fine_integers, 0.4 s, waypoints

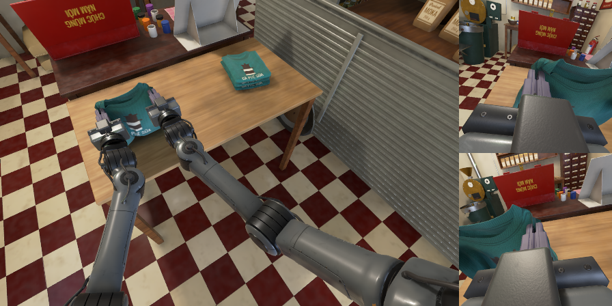R 850 -125 1003, 100 1 0, 1 -100 -1, 4. L 849 46 1002, 100 0 0, 0 -100 0, 4. Base. Head -32 56. Camera 220 -38 1507, 47 -30 -83, -53 -85 0
84990,-12523,100310,-22114,-3,-22207,381,84920,4609,100196,22239,-54,22157,398,0,0,0,-5598,9764

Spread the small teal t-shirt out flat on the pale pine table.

85825,-12549,100280,-22134,-17,-22202,111,85851,4647,100294,22252,-3,22185,87,-867,0,0,-5485,9796
